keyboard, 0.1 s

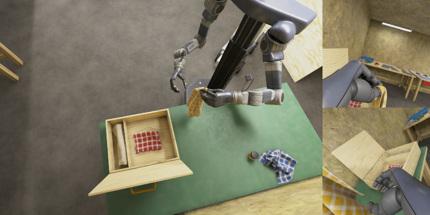R 128 965 535, 49 29 -82, -86 -1 -51, 36, tips 15 22 124, 21 73 125, 4 72 125, -13 73 122, -28 75 109. L 209 768 411, -73 42 54, 68 42 60, 0, tips 15 -38 125, 21 -49 125, 5 -49 126, -12 -47 122, -27 -49 109. Base. Camera 2060, 0 92 39, 100 0 0

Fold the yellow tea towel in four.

R> d2 f1 s12 k1 e1 L> d2 s5
